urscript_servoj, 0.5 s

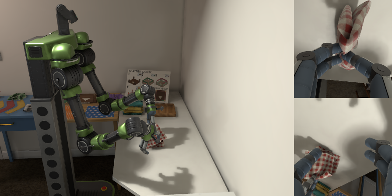R joints 32 9 118 58 -97 140, 509 -315 172, 17 34 -93, -78 -54 -34, 75, tips 0 -46 146, 12 45 147, -12 45 147. L joints -23 19 105 37 -92 137, 526 -60 147, 2 -12 -99, 20 -97 13, 0, tips 0 6 142, 12 -6 144, -12 -7 144. Torso joints 583. Base. Camera 427 -1431 914, 5 92 -38, 100 -5 0
servoj([0.5529, 0.1584, 2.0600, 1.0132, -1.6942, 2.4459]) # right
rq_move(104) # right
set_thumb([0.000, -0.046, 0.146]) # right
set_index([0.012, 0.045, 0.147]) # right
set_middle([-0.012, 0.045, 0.147]) # right
servoj([-0.4091, 0.3278, 1.8327, 0.6457, -1.5980, 2.3909]) # left
rq_move(255) # left
set_thumb([0.000, 0.006, 0.142]) # left
set_index([0.012, -0.006, 0.144]) # left
set_middle([-0.012, -0.007, 0.144]) # left
set_torso([0.583])
set_base([0.000, 0.000, 0.0000])

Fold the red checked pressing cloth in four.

set_thumb([0.000, -0.047, 0.146]) # right
set_middle([-0.012, 0.046, 0.147]) # right
servoj([-0.3914, 0.4071, 1.9047, 0.5759, -1.7280, 2.5249]) # left
set_thumb([0.000, -0.014, 0.130]) # left
set_index([0.012, 0.010, 0.136]) # left
set_middle([-0.012, 0.009, 0.136]) # left
set_base([0.000, 0.000, 0.0004])
